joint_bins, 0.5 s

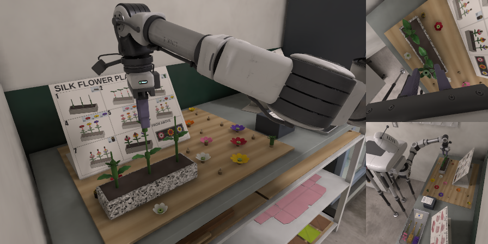R joints -97 106 77 82 75 104 118, 569 444 219, 0 0 -100, 95 -30 0, 34. Torso joints 615. Base. Camera 73 671 443, 75 -52 -40, -58 -81 -4

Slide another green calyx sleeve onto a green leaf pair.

127 125 130 131 130 125 127 73 128 128 128 128
